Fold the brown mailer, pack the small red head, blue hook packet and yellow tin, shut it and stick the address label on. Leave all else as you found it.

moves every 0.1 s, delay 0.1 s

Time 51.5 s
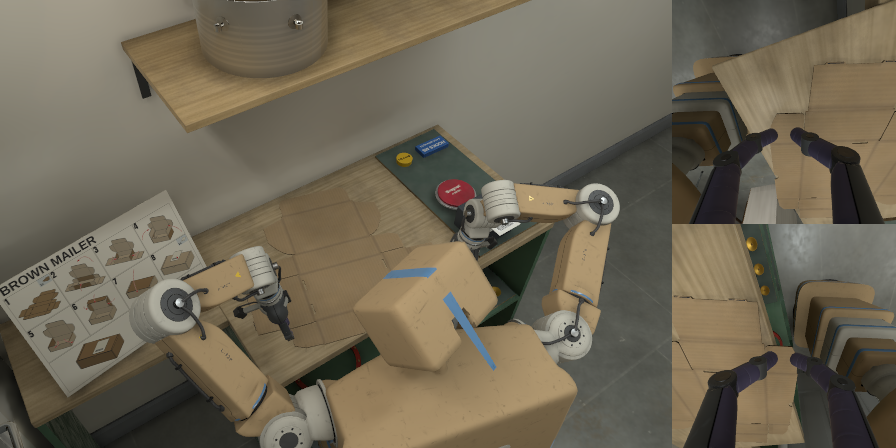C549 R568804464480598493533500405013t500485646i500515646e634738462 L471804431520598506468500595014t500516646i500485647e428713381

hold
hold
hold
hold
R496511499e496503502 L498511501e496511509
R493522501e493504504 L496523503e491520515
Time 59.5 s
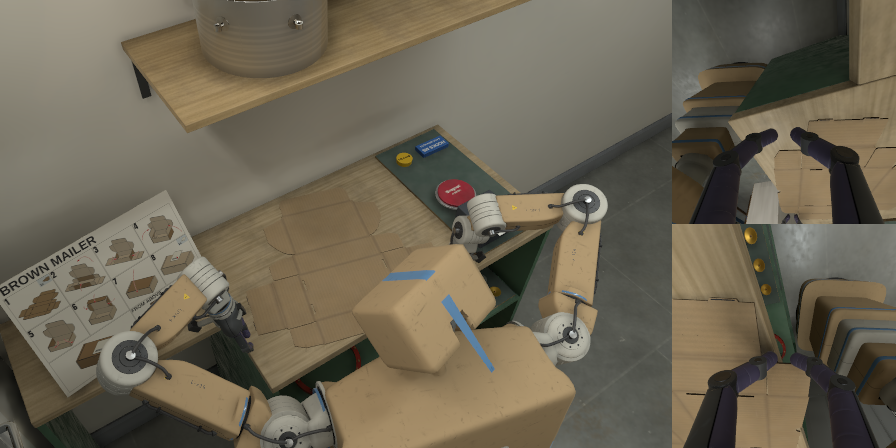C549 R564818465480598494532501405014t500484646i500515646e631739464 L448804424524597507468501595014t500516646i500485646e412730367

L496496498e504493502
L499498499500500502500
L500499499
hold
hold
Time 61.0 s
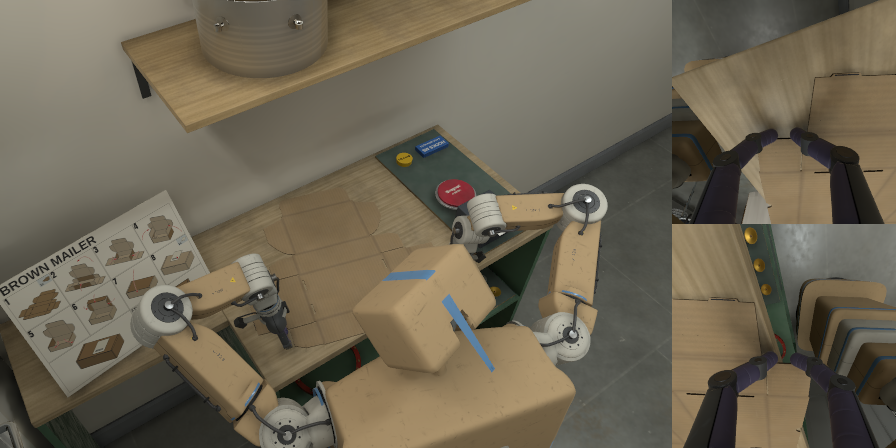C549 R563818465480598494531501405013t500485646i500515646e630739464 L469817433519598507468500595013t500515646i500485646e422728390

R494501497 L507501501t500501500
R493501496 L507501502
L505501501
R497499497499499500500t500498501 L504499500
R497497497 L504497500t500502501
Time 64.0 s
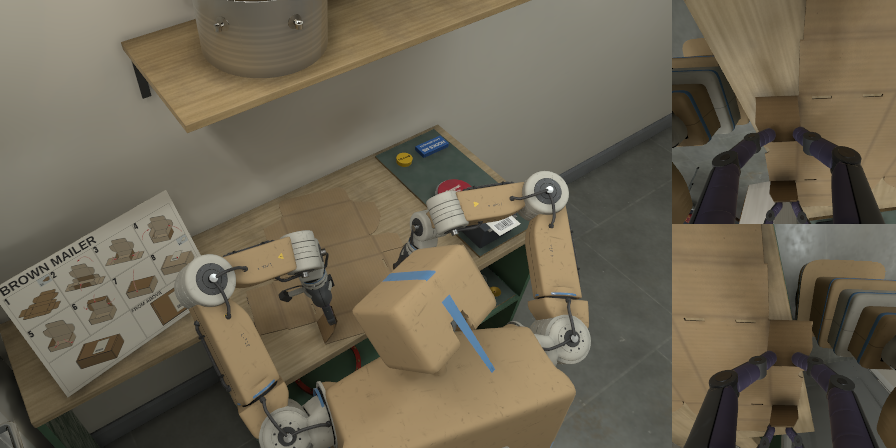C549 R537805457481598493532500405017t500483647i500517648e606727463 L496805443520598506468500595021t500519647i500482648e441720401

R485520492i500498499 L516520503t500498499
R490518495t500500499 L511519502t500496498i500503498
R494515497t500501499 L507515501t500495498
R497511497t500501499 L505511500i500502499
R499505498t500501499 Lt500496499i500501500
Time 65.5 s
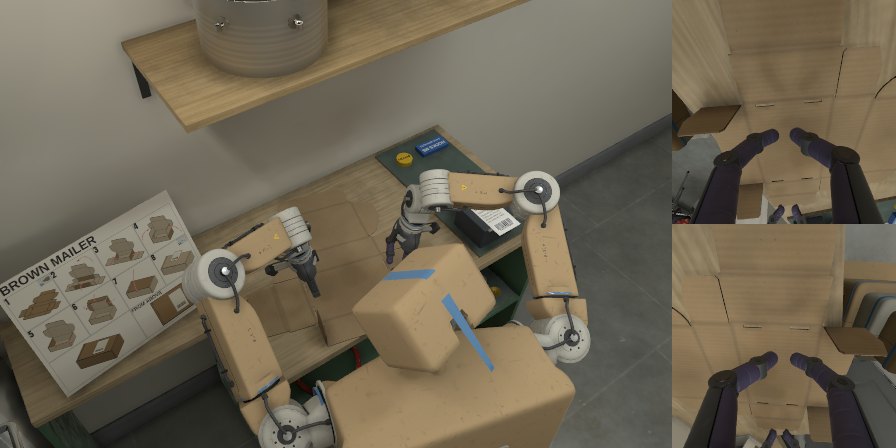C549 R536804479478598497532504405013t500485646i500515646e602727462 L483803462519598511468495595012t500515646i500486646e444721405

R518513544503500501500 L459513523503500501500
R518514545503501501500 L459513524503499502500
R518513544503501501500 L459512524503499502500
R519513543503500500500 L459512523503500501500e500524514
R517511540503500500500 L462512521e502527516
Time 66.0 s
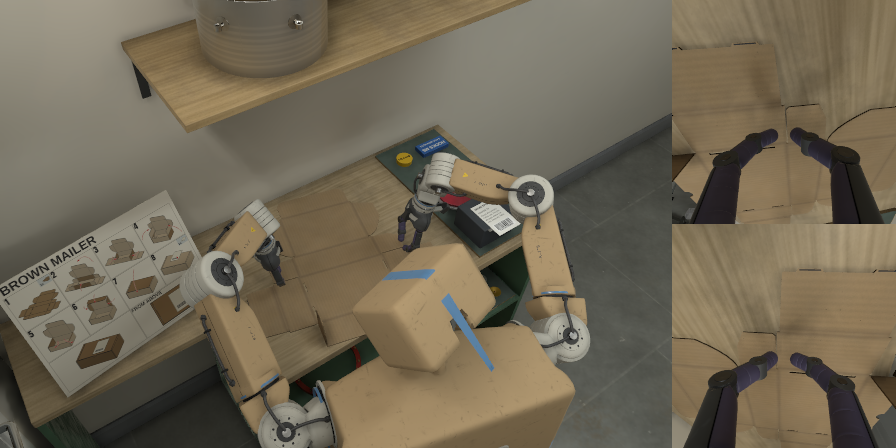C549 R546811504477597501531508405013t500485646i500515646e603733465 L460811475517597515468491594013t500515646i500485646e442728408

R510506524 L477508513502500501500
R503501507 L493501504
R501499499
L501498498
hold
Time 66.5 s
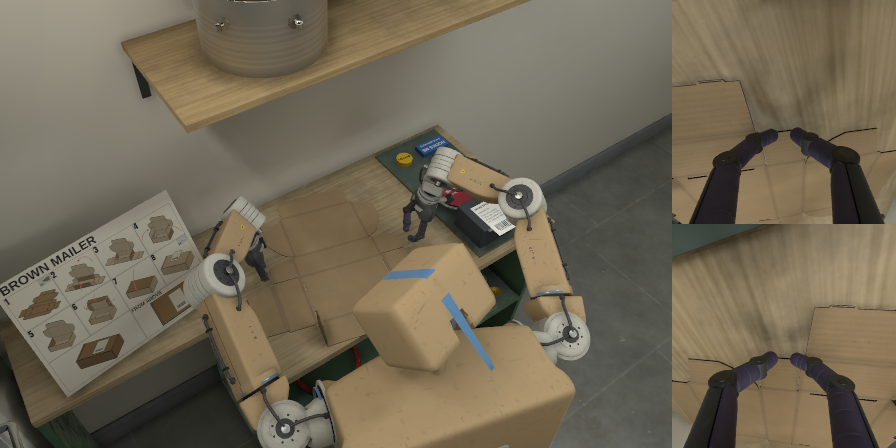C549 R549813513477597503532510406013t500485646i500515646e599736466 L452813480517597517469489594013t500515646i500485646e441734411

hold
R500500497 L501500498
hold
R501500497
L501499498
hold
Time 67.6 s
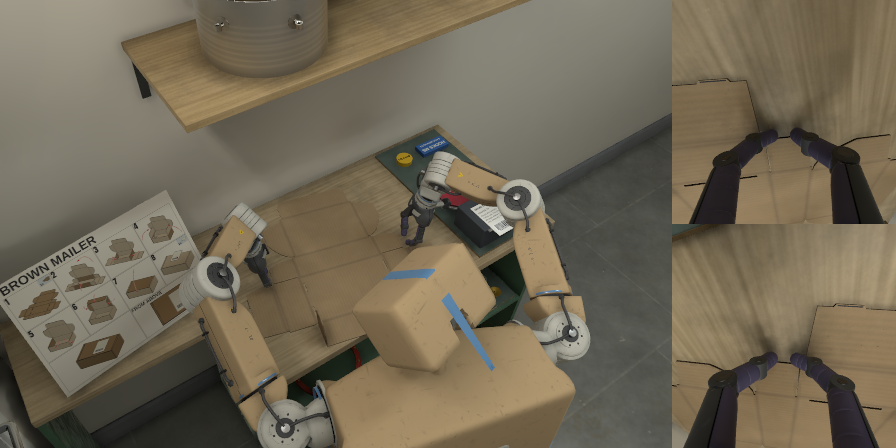C549 R547818512477597502534510406012t500485646i500514646e599738467 L454817478516597517466489593012t500515646i500487645e439735410

R494502497 L507501501
R493501496i500503502 L507501502i500496502
L505500500
R496500497i500505503 L504499500i500495503
R496497497i500506503 L504497500
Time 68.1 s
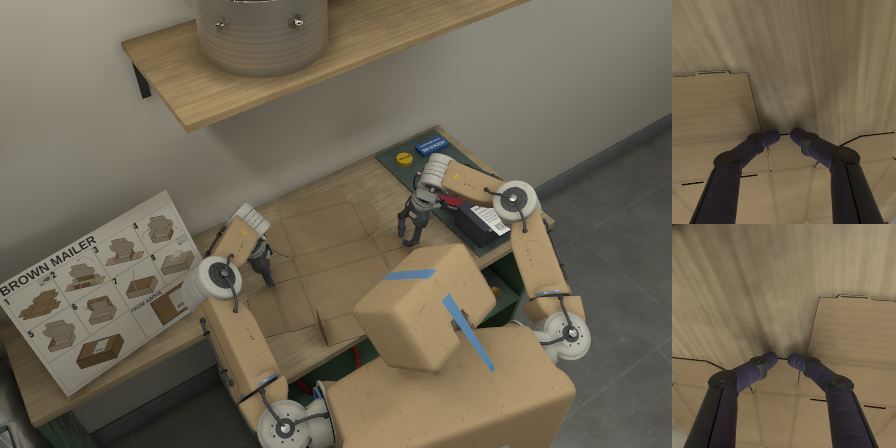C549 R546818511478598502533510406010t500485646i500512645e597739467 L455818478516597517466489593011t500515646i500488645e440736411

R496495497i500506503 L505495500i500494503
R496493497i500506503 L505493500i500494503
R496491496t500499500i500506502 L506491500
R496491495501499502500 L507490500501500499500
R495491495502499502500i500504501 L507490500502500500500
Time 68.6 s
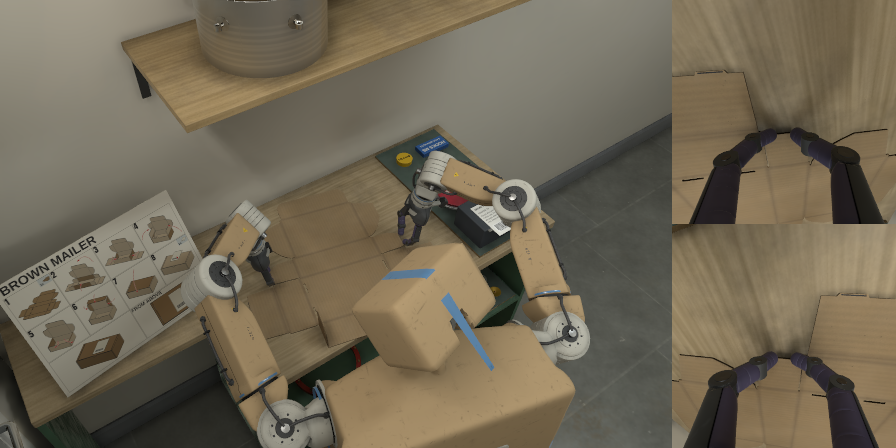C549 R546815511478597503534511407015t500484646i500516647e597737466 L455815478515597517466489593015t500515646i500484647e440734411

R494491496501500502500 L508491501
R493490495 L509491501
R491488494500500502500i500503501 L511488502502500499500i500498500
R488486494502500502500i500503501 L513485503
R483484492 L518483505503501499500
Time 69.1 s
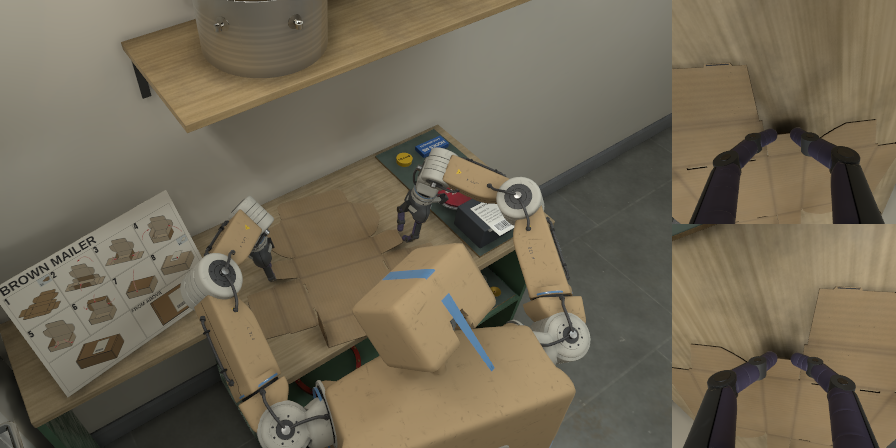C549 R544809510477597506533514407015t500484646i500516646e598734465 L457809479514597519466487593014t500515646i500485646e441731410

R478483491502499502500 L522483507
R473485489502499503500 L526486510503500500500
R470489489502500502500 L529489511503500500500i500496503
R468495489502501501500i500505504 L531495512503500500500i500495504
R466501489502500501500i500506505 L532501513i500494505
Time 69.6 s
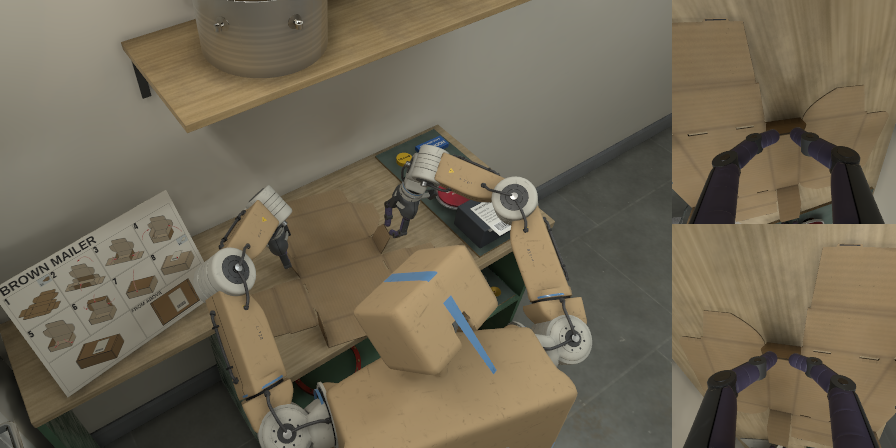C549 R534801506475596509534517407013t500484646i500513644e592730462 L468801482514596523467483593011t500515646i500487644e447727411

R469509490502500501500 L530508513502500501500i500493505
R473516491i500507505 L526516511i500493505
R476516490 L524518508
R480517489i500501500 L522517505
R486519491i500499499 L517519503i500500499
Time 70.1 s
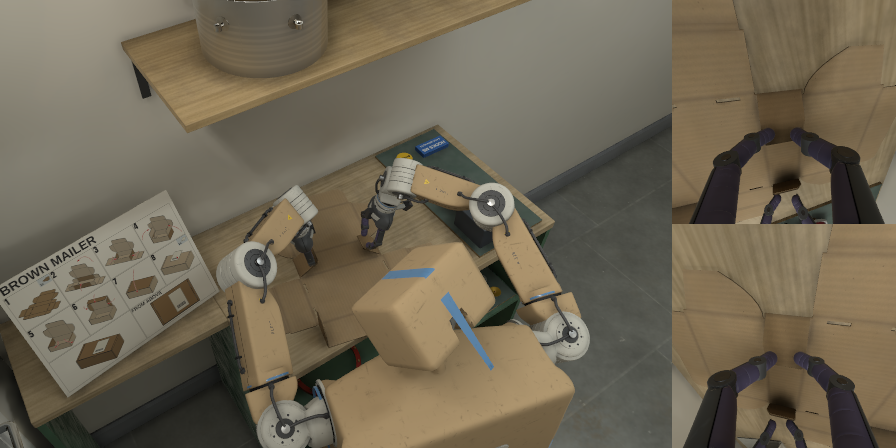C549 R519808501475596510534519408018t500484646i500519650e582734460 L482807488514596524467481592017t500515646i500481649e457731417

R491519494 L511519502i500501499
R495515497i500498499 L507515501i500501499
R497510497i500498499 L504511500i500502499
R498506498i500499499 L502506499
R498502499499500501500t500497500i500505500 L502501500t500504500i500495501
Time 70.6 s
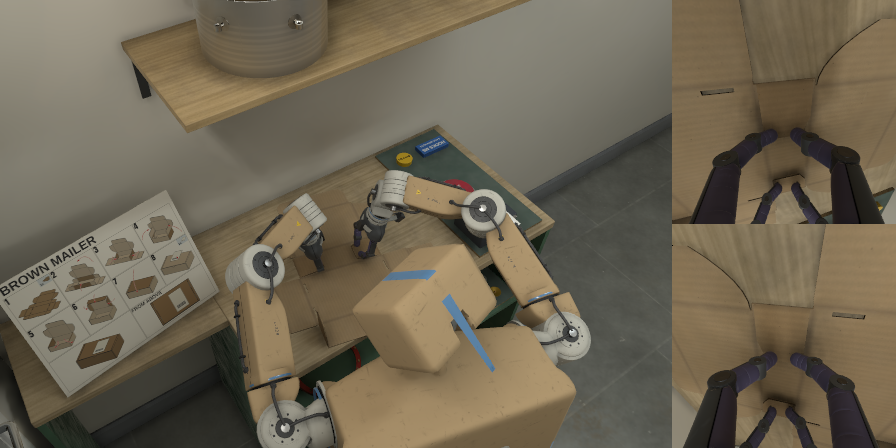C549 R515815499474596510534519408012t500484646i500513646e578739460 L487815489513596525467481592013t500515646i500486646e460736420

R497486498497502504500i500507501 L504485501
R498469493495504507500i500508502 L506467497i500493502
R505468480493505509500i500506501 L503459483i500495501
R512480466492505509500i500501500e543492512 L498464469i500499500
R515491458492505508500i500498500 L495472460i500501499
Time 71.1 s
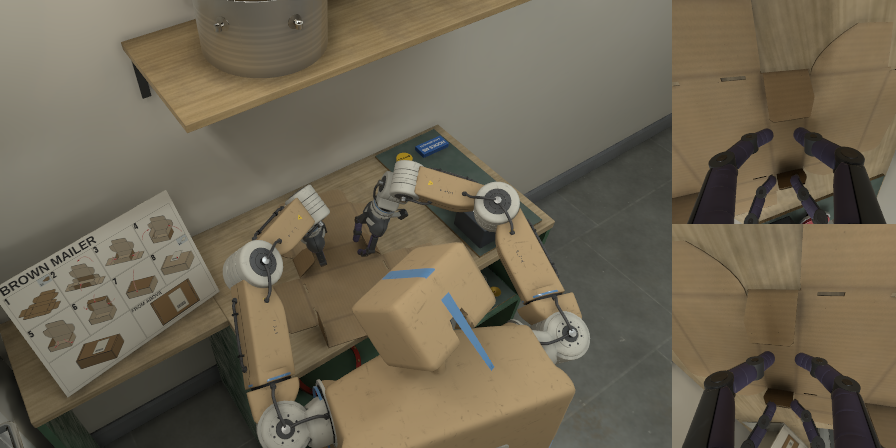C549 R515805492464593504525514404023t500481646i500521647e590734463 L488801484513596526467480592023t500519646i500479647e456727414

R514498459493504507500 L494478457i500502499e471480476
R509500473495502505500 L496485454
R504500489 L498491452
L499496450
L499497454
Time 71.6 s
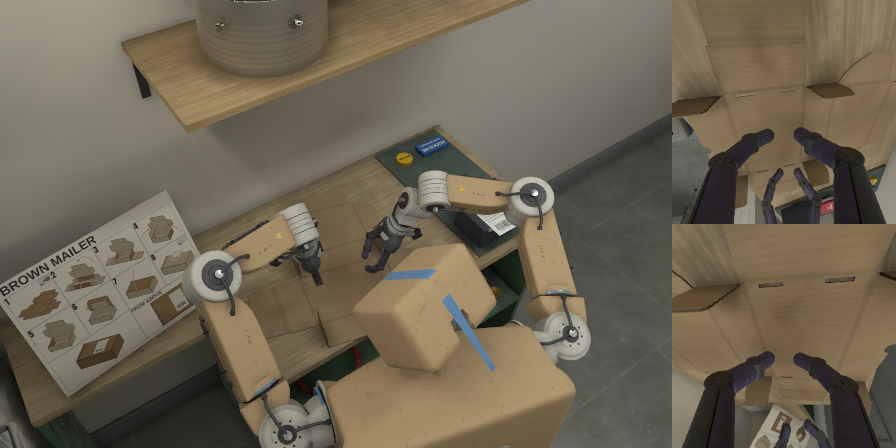C549 R519804481457590499521509403021t500481646i500519647e602736466 L486794463513596526467479592022t500519646i500481646e443720404

L500498470
L501499488
hold
hold
R482503487498500503500t500494500i500506500 L500499499496479494500
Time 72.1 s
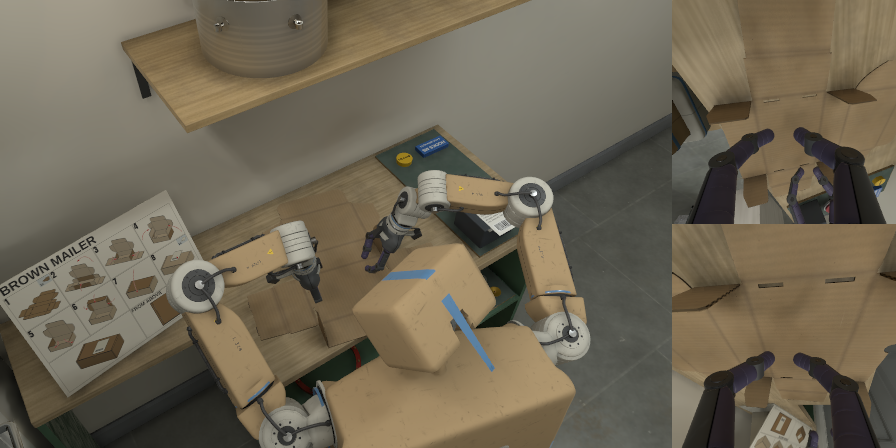C549 R519805481457590499521509403021t500481646i500519647e602736466 L486794453513596525467480592022t500519646i500481646e437719398

R463506476495500506500t500488500i500511500 L500499499494458489500e499504503
R455508472494500508500 L500499499493449487500
R457510472495500508500i500507500 L500499498493449487500
R461520477495500508500 L501499499493449487500
R467529482495499508500t500496500i500505500 L501499499493449487500e501503503
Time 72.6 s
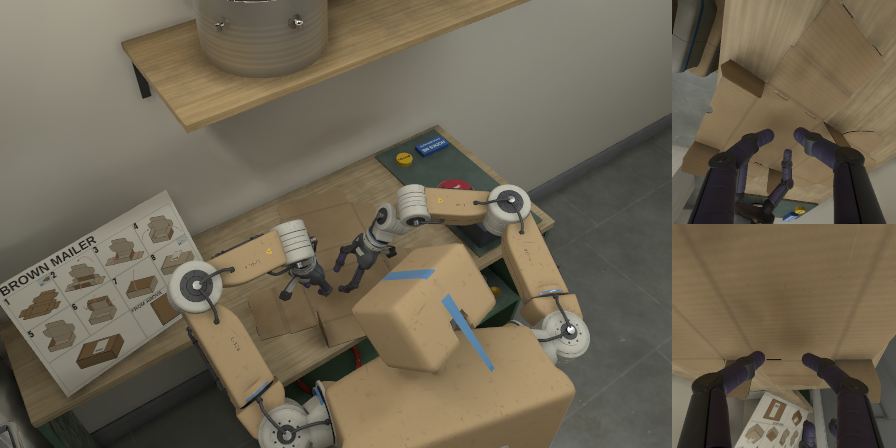C549 R499809469448585491521503402043t500469646i500529647e592743467 L486794452513596525410501543022t500519646i500481646e436721399

R481526490497499506500 L501499499493448487500
R495517496499500503500 L502499496493452488500e502496498
R501510499i500502500 L506501482494469491500e499494494
R502512499 L510504468494488495500
Rt500499501i500503501 L511507461494498497500
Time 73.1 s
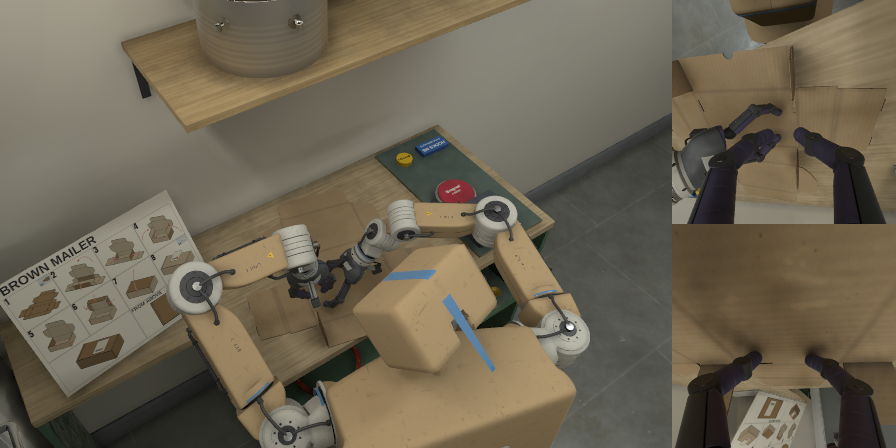C549 R492817465442580487521500402049t500466646i500532646e587752467 L487794448514596524407520470022t500519646i500481646e436720398

R502512499t500498501 L511509461494500498500
Ri500503502 L510517468495500498500
R502512499i500503502 L507524477t500496500i500505500
Ri500504502 L504523488498501499500
Rt500497501 L501516495t500496500
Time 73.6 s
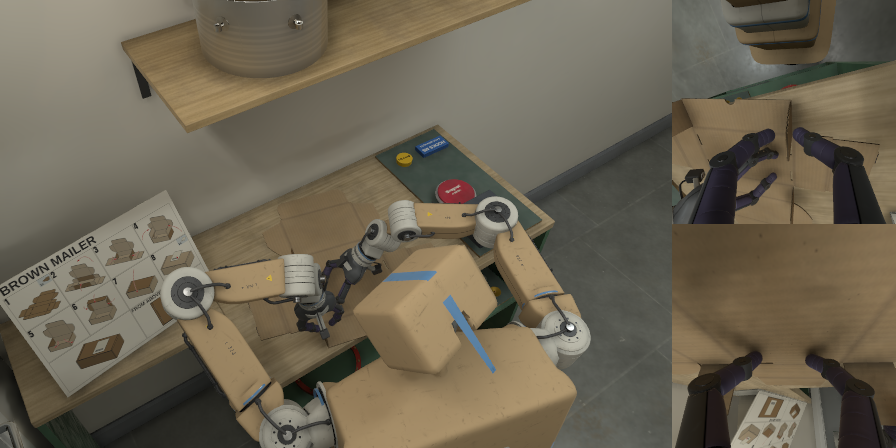C549 R492817465441580488521501402049t500467645i500533645e587753467 L492803431516597517408521468017t500517646i500483646e432724398

Ri500504503 L500510499t500496500i500505500
Ri500504503 L500506500t500496500i500505500
Rt500496502 Lt500496500i500505500
Ri500505503 L500502499t500496500i500505500
Rt500495502 Lt500496500i500505500
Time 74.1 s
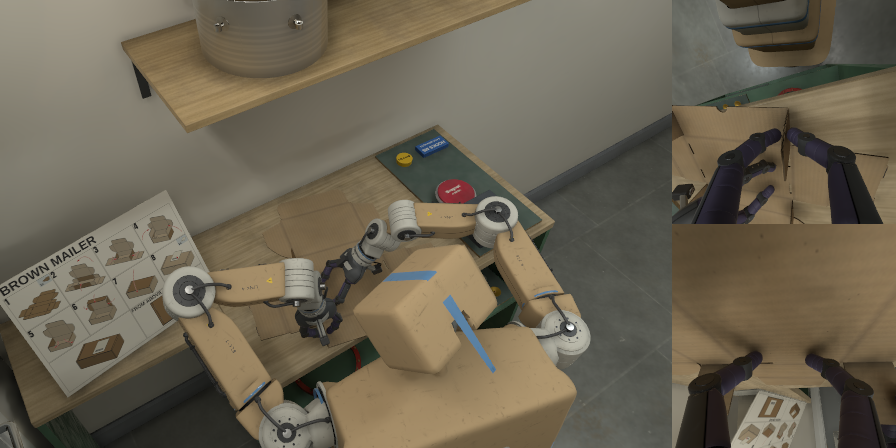C549 R492817466441580487521500402049t500467646i500533646e587753467 L492808431517597516408521468004t500511646i500490647e432727401

Rt500495501i500506503 L500500500t500496500i500505500
L501498502t500498499i500504498e502496499
L501496504t500492496i500513493
Rt500495501 L499492507t500486492i500522487
Ri500508503 L497490510t500484491i500523486
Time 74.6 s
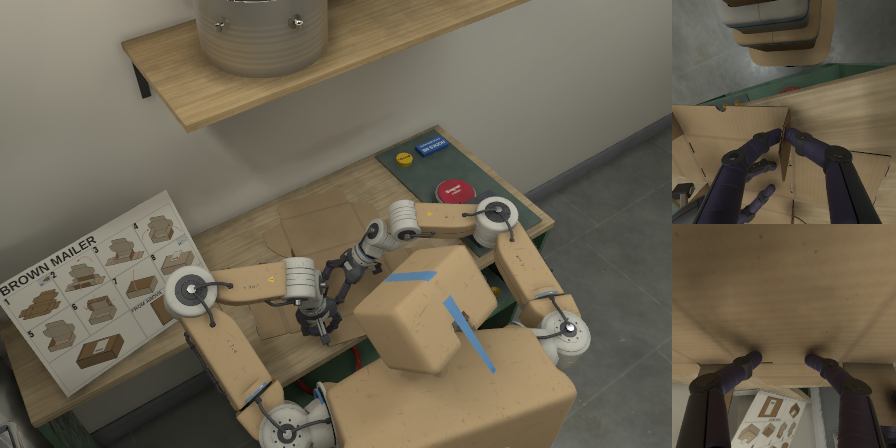C549 R492817465441580487521500402049t500466646i500532646e587753467 L493808432517597516408521468000t500508646i500493646e433726401

Rt500494501i500508502 L495489514t500484492i500523487
L493488518
Ri500509502 L491490523
L490493525
Ri500510502 L490498526
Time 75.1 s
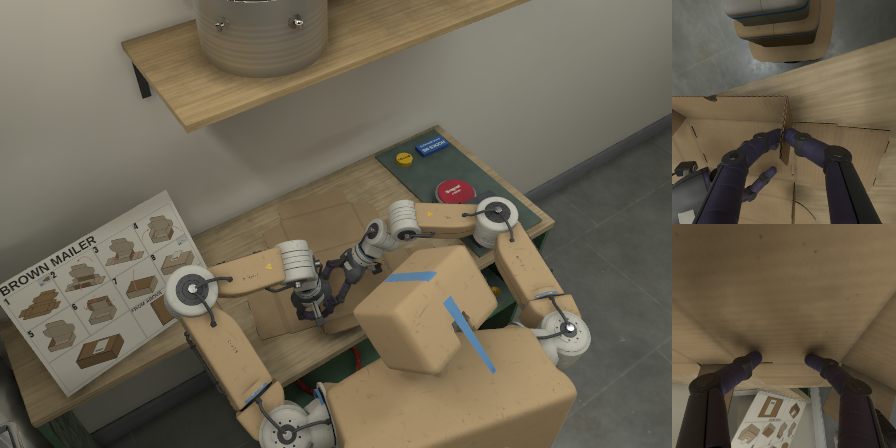C549 R492817465441580487521500402049t500466646i500532646e587753467 L489803441517597515408521468000t500507645i500494646e433726400

L490503526
Rt500493500i500511502 L491507524
L491511523
Rt500493501 L492514519
Rt500493501i500512502 L494514514t500489495i500518491
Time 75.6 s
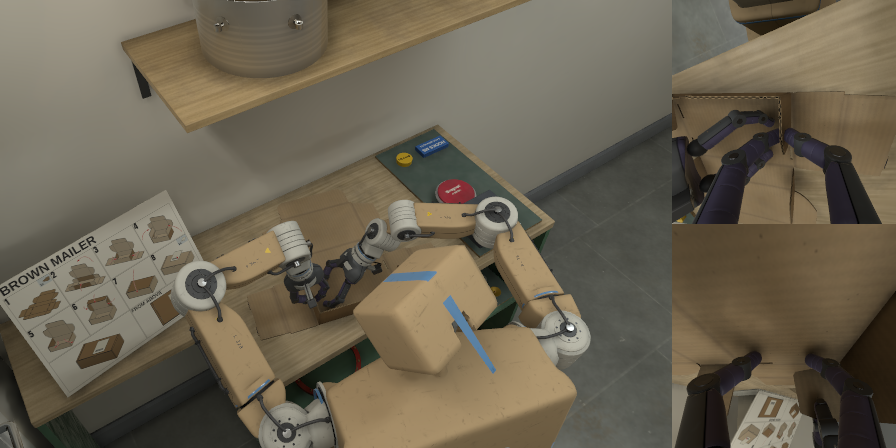C549 R492817465441580487522500402050t500466645i500532646e587753467 L485807454517597515408521468000t500507645i500493646e436730405

L497509508t500496498i500507497
L498505504t500502500i500499500
Ri500513503 Lt500504501i500498500
Rt500493502i500514503 Lt500506501i500496500
L501499499t500511501i500490500
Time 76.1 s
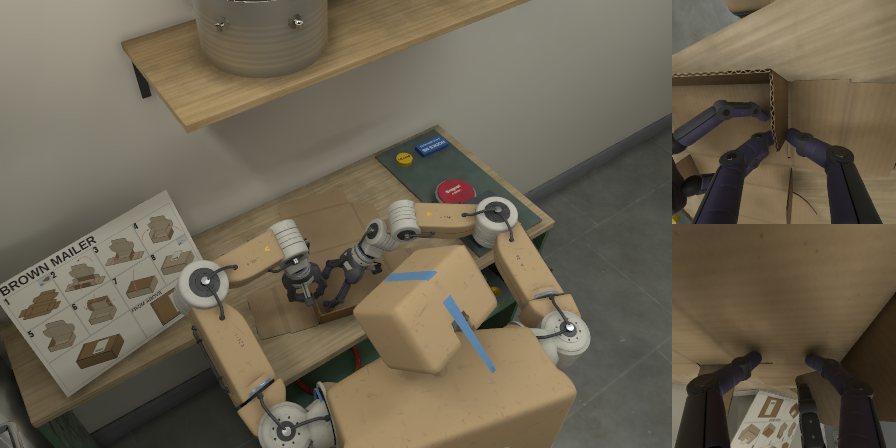C549 R492817466441580487521500402050t500466645i500533646e587753467 L484810457517597515408521468002t500510645i500491646e436731406

Lt500509501
Ri500514503 Lt500505500i500494500
Lt500501500
hold
Rt500491501 L500495499
Ri500515502 L500476499503500502500e503484493
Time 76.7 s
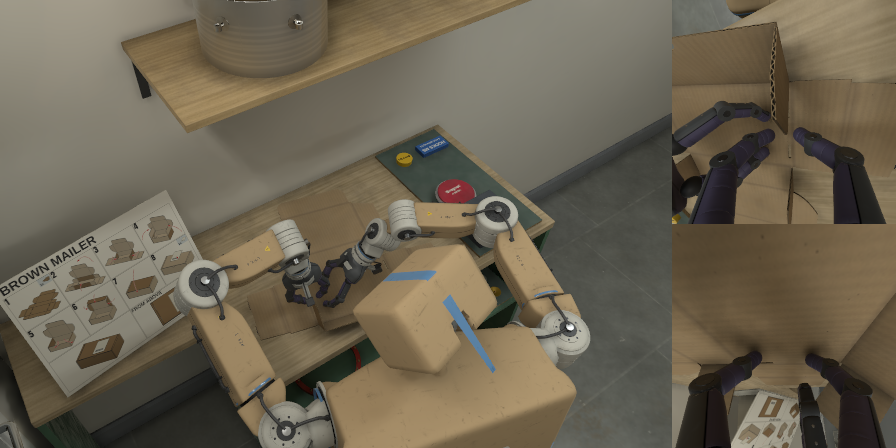C549 R492817466441580487521500402050t500466646i500533646e587753467 L484810457517597516408521468020t500519646i500482646e436731406

L499458501506500503500e505474487
Ri500516502 L494459515508500503500e508478490
L487472531508500503500e511488499
L482484544508500503500
L480493548508500503500
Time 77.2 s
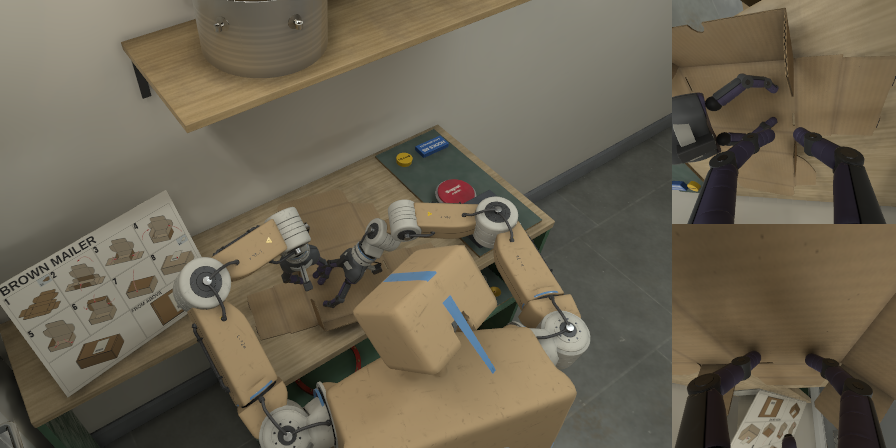C549 R492817466441580487521500402051t500465646i500533646e587753467 L480793466512596527407520471020t500519646i500482646e441722404

Ri500517502 L480504548508499503500
L482510544508499503500
L488509529
Rt500493501 L495503511503500501500
Ri500517502
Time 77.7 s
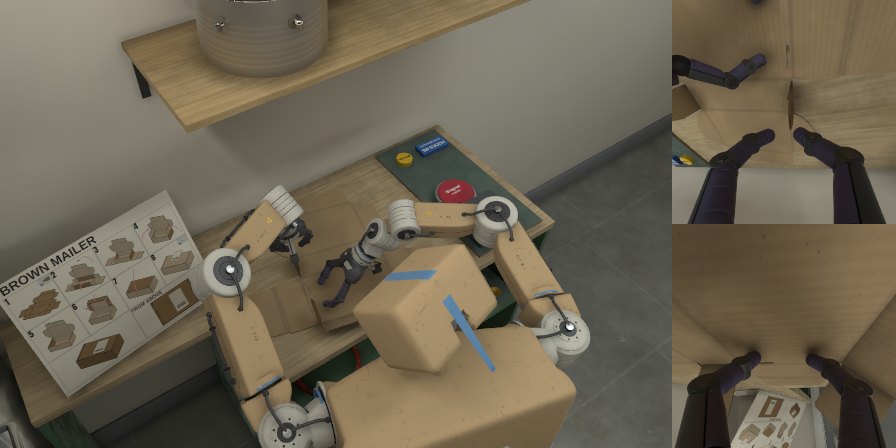C549 R492817466441580487521500402051t500465646i500533646e587753467 L472796487509593536406520472020t500519646i500482646e446727410

hold
L500502500
Rt500494501 L498515506
Ri500518502 L496528511t500496500i500504500
L497527508
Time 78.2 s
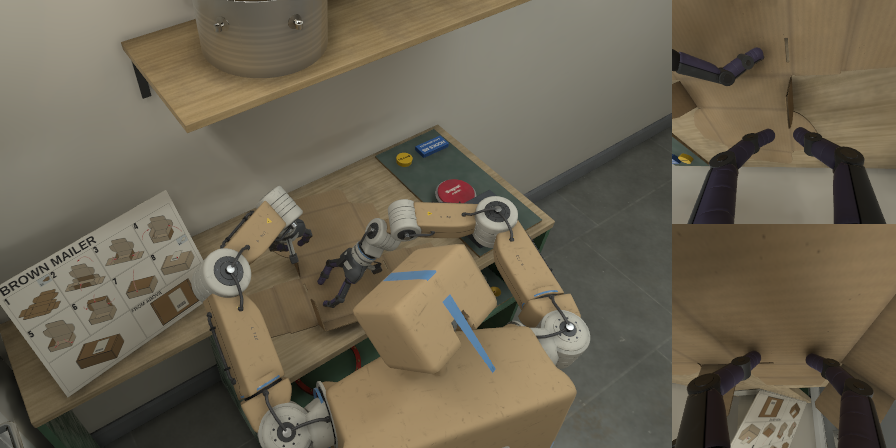C549 R492817466441580487521500402051t500465646i500533646e587753467 L472798488508592537406520472020t500519646i500482646e446728411

L499518502t500495500i500505500
Rt500494501 L499510499t500496500i500505500
L499507499t500496500i500505500
Rt500495501 L500504499t500496500i500505500
Ri500518502 L501502499t500496500i500505500
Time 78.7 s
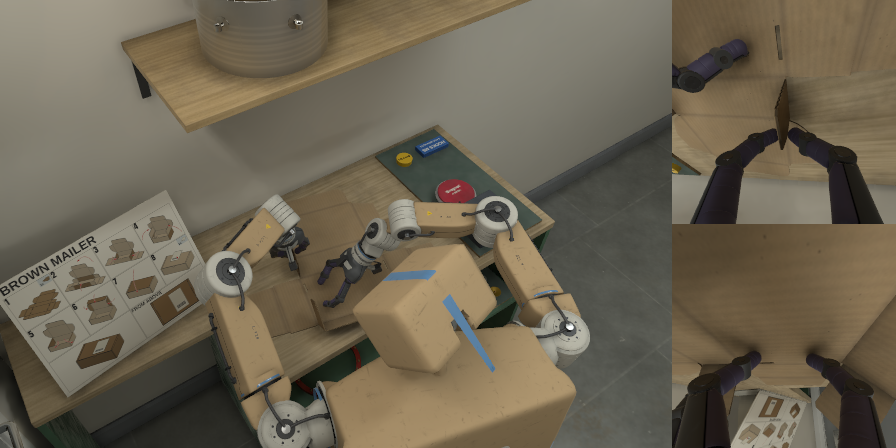C549 R492817466441580487521500402051t500465646i500534646e587753467 L471808490508592537406520472007t500512646i500488647e445734413

L500501499t500496500i500505500
Lt500498500i500505500
L502498498t500495498i500509496
L504496496499500500500t500489494i500518490
Rt500495501 L505493493t500484491i500524485e503493498
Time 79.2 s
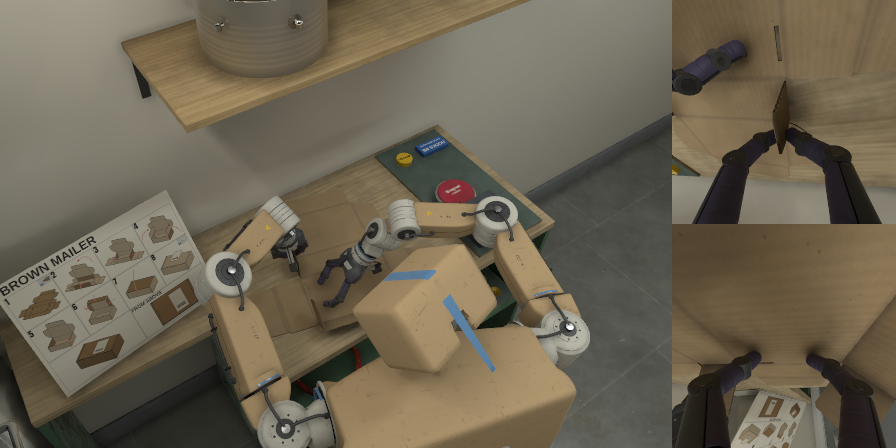C549 R492817466441580487521500402051t500466646i500534646e587753467 L471808490508592537406520472000t500509646i500493647e445734413

Ri500518502 L505490489498500499500i500523486
Rt500495501 L506488484497501499500t500484492i500523487
Ri500518502 L507488481497500498500
L508490477497500498500
L509493475496500498500
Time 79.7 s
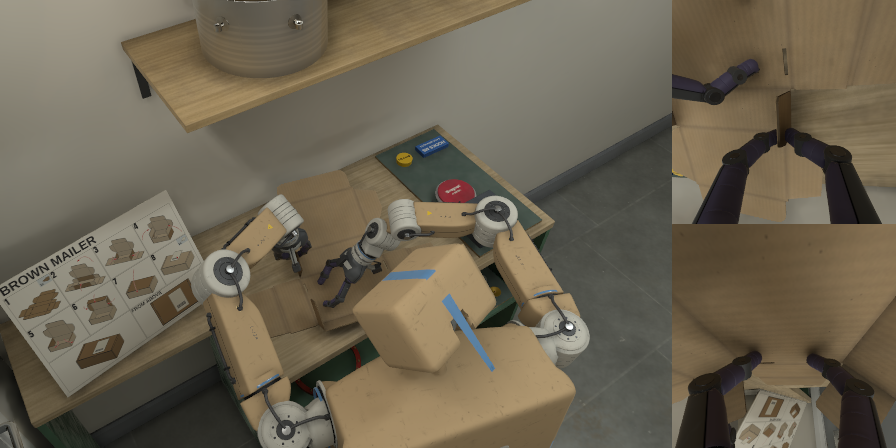C549 R492817466441580487521500402051t500466646i500534646e587753467 L473804485509593534406520472000t500508645i500494646e444730411

L510497474496501499500
L510501474496501499500
L509505475495500498500
L508508478
L507510481497500499500
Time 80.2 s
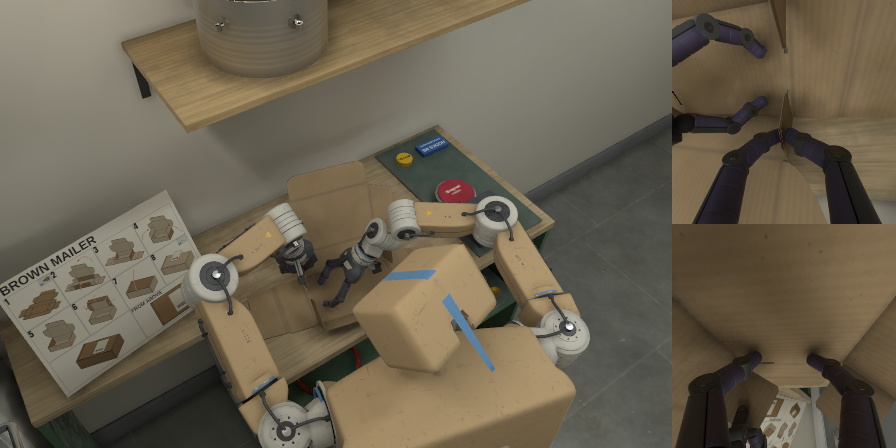C549 R492817466441580487521500402051t500466646i500534646e587753467 L478804472512595529407520470000t500507645i500494646e439729407

Ri500518503 L506510484t500488494i500519490
L504507490t500496498i500507497
Rt500495500 L502503494t500501500i500499500
Lt500503500i500497500
Lt500505500i500496500
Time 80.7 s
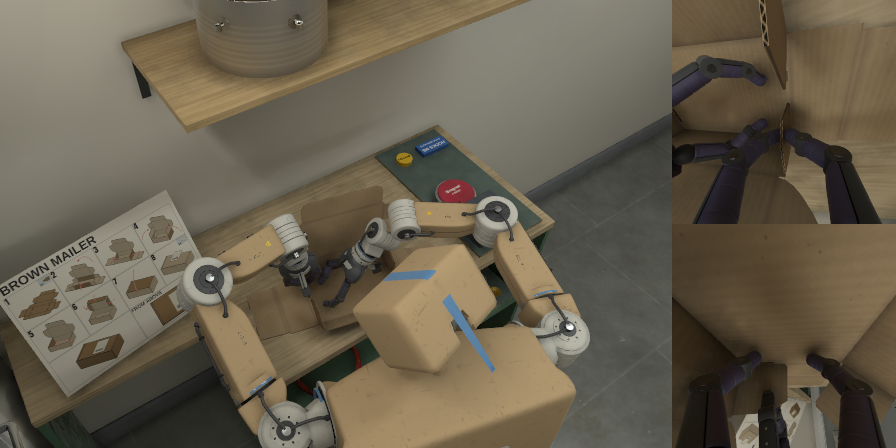C549 R492817466441580487521500402052t500465646i500534647e587753467 L480808467512595527407520470000t500508645i500492647e438730407

Ri500518502 Lt500511500i500489499
Rt500498501 Lt500509501i500490500
Lt500505501i500493500
hold
Rt500499501
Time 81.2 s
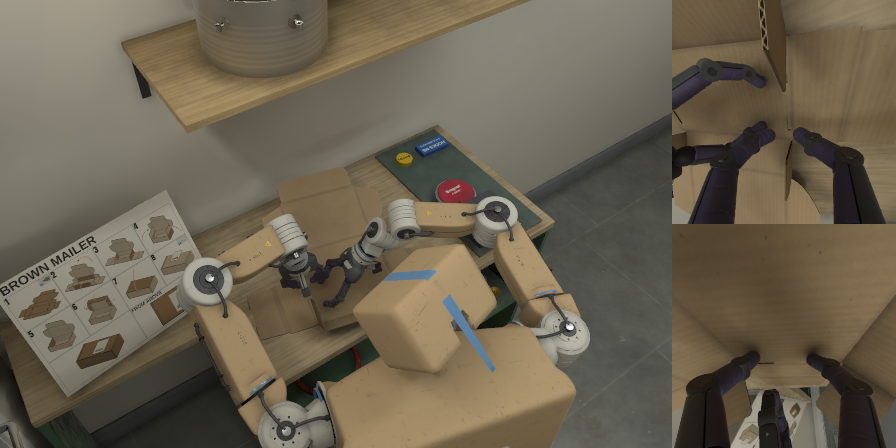C549 R492817466441580487521499402053t500464646i500534647e587753467 L480808467512596527407520470021t500519646i500482646e438730407

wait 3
Rt500499500
L499499499
Ri500517501
hold
hold
Rt500500501 L498490499501508498500t500512500i500488500
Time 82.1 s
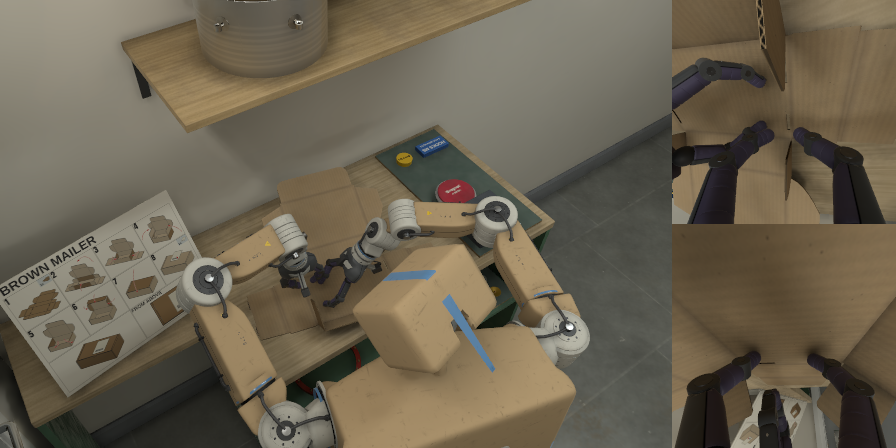C549 R492817466441580487521500402053t500465646i500535646e587753467 L480808467512596527407520470021t500519646i500481646e437730407

L496482499501515497500t500520500i500481500e493492490
Ri500516502 L494478498501518496500
L495479498502518496500
Ri500515502 L494481498502517496500
L492483497502517495500
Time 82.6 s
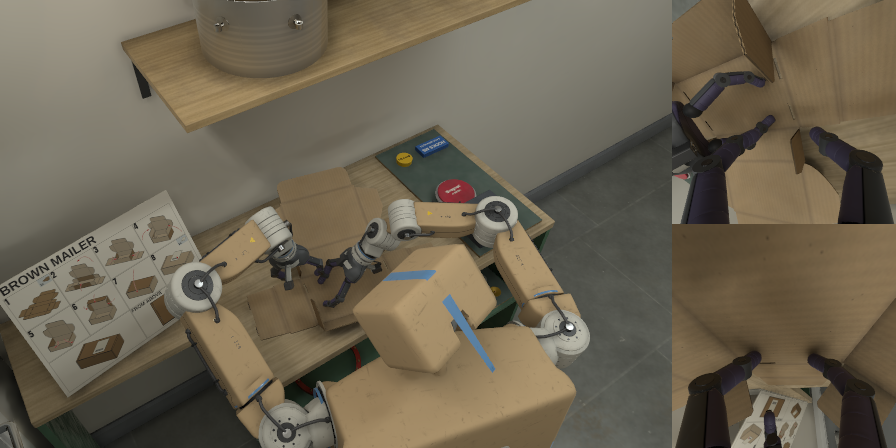C549 R492817466441580488521500402053t500466646i500535646e587753467 L478799466525594524403526497058t500538646i500463647e434727402

Rt500499500 L489487495503517495500
Ri500514502 L486492493504517495500
L483497491505517496500
L482500491505517496500
L484501492505517496500
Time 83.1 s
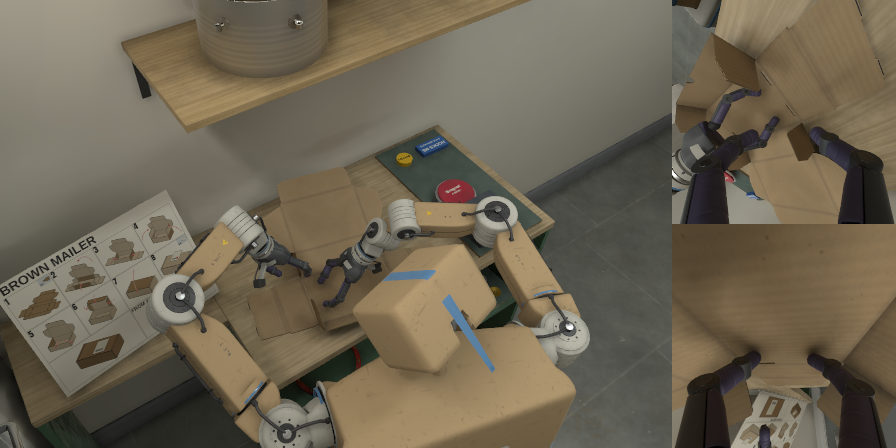C549 R492817466441580487521500402053t500465646i500535646e587753467 L471795463539590520410533529060t500539646i500462646e427728396

L486503494507516496500
Ri500514502 L491505496508516496500
L495507498509515497500
Rt500500501i500513503 L497509500510515497500
L500510500511515498500
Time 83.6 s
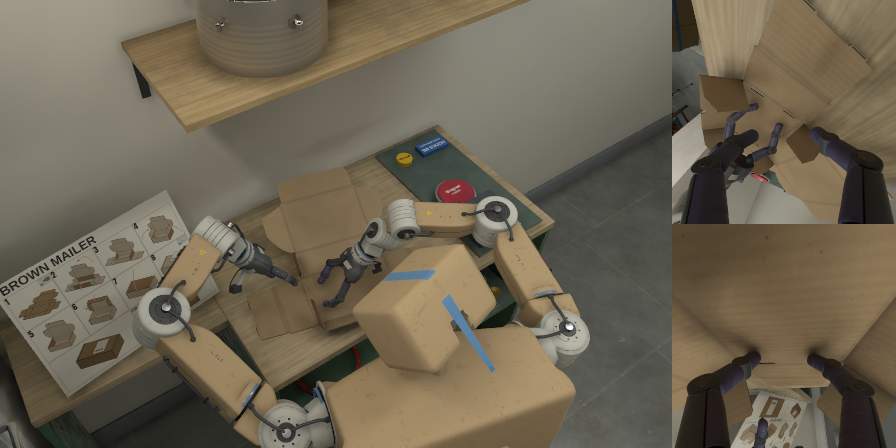C549 R492817466441580487521500402053t500465646i500535646e587753467 L466797461551584519425532558060t500539646i500462646e421732391

L501509501511514498500
L501510501512514498500
Rt500501500 L500510502512513498500
Ri500513502 L501510501512513498500
L501509502513513498500e497507499
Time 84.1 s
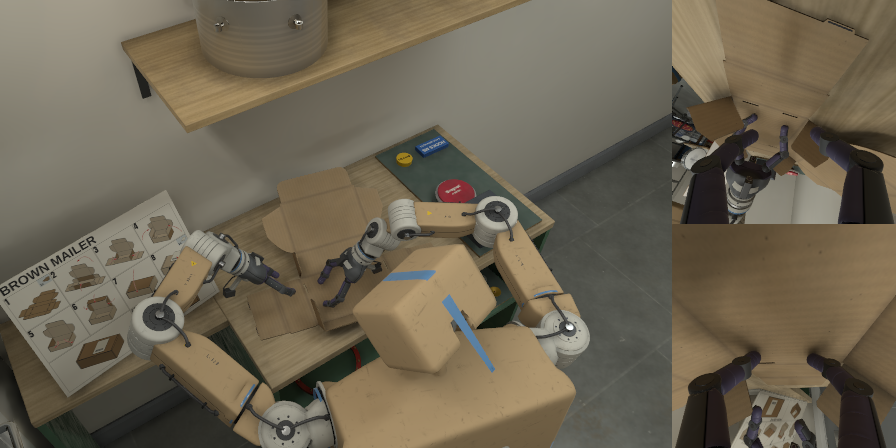C549 R492817466441580487521500402053t500465646i500535647e587753467 L466804463560577522447518583060t500539646i500462646e417739389

L501510501513513499500e497507499
L501509501513512499500
L500509501512511499500
L500505501508507499500
Ri500512502
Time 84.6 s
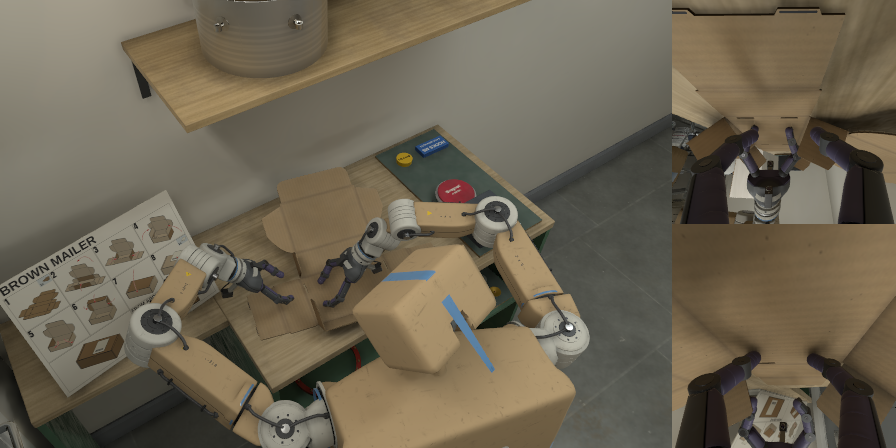C549 R492817466441580487521500402053t500465646i500535647e587753467 L467808464566571524465501594060t500539646i500462646e415743389

Rt500501500
L501499499
hold
Rt500502500
hold
hold
L501499499
Ri500511502
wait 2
Lt500503500i500496500
Lt500520501i500480501
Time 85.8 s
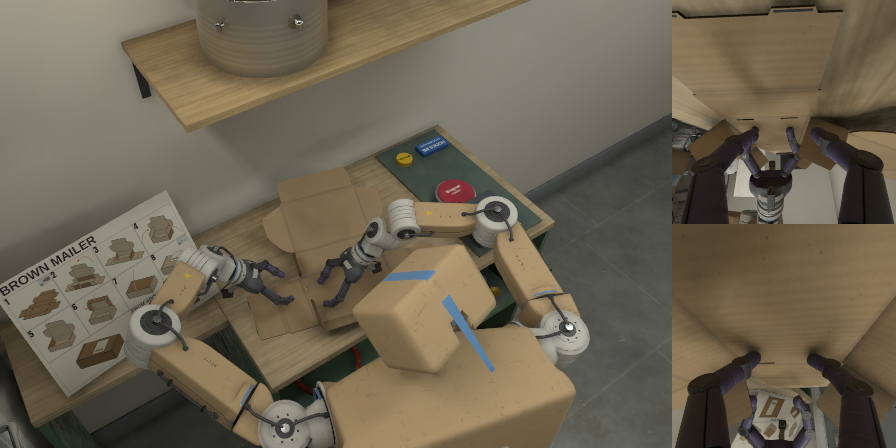C549 R492817466441580487521500402053t500465646i500535647e587753467 L467808464567571524465500594060t500539646i500462646e415743389

Lt500542494i500457495
Rt500503500 Lt500550485i500447486
Ri500510501 Lt500541480i500455481
Lt500523485
hold
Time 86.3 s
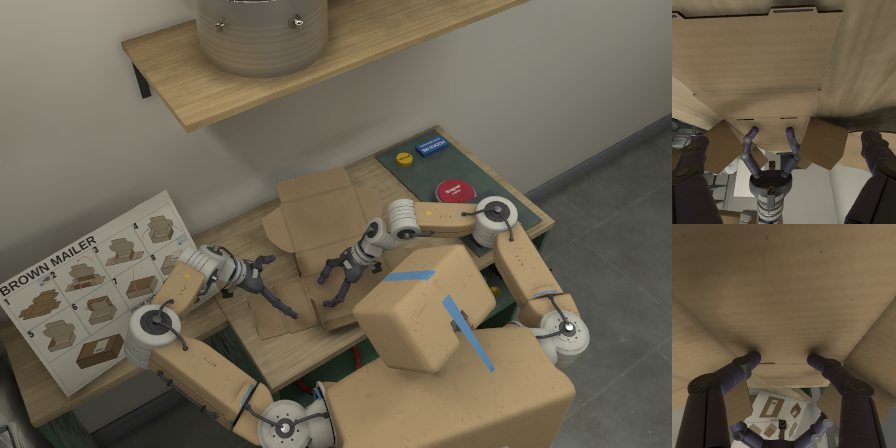C549 R492817466441580487521500402053t500465646i500535646e587753467 L467808464567571524465500594126t500595633i500401632e415743389

Lt500507494
Ri500509502 Lt500501498
L506505502500501500500
L515516506499503500500
Ri500508503 L521524508499504500500
